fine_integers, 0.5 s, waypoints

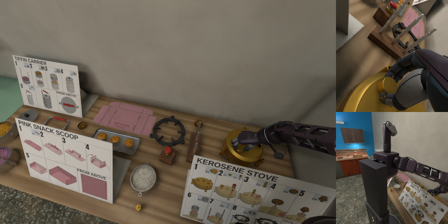R 405 -358 102, -1 0 -100, 42 91 -1, 21, tips 13 23 104, 20 57 105, 5 57 105, -8 34 52, -17 33 48. Base. Camera 126 -11 756, 62 -5 -78, -8 -100 0
40520,-35775,10239,-6750,-30608,97,2093,1271,2336,10417,1980,5723,10494,515,5655,10502,-838,3352,5235,-1745,3285,4753,0,0,0

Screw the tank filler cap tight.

40475,-35752,10370,-21304,-23036,-55,572,1330,3069,10221,1927,5412,10440,461,5242,10377,-830,3346,4946,-1735,3287,4520,-2,-19,-1
